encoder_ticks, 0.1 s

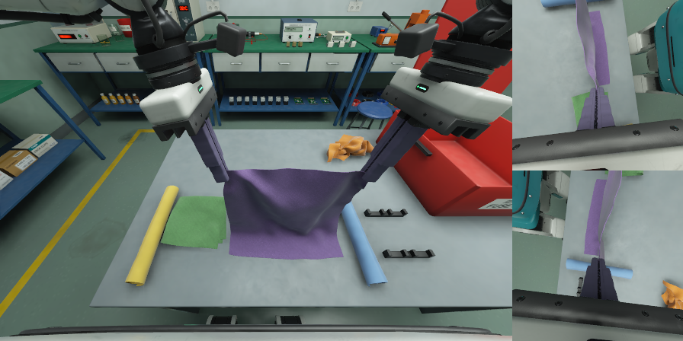R joints 133 56 -113 112 -53 90 -38, 363 -219 1052, -11 16 -98, 99 2 -11, 2. L joints 127 33 -107 108 -49 77 -23, 363 66 1051, -12 -20 -97, -99 3 11, 2. Torso joints 332. Base. Head 0 48. Camera 148 0 1299, 67 0 -74, 0 -100 0
3557,2680,758,3325,1442,3071,1620,2,3492,2421,836,3273,1492,2927,1783,2,332,0,0,2048,2047,2595

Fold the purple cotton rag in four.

3500,2655,746,3280,1401,3035,1586,2,3442,2403,816,3225,1453,2911,1746,0,332,0,0,2048,2046,2595
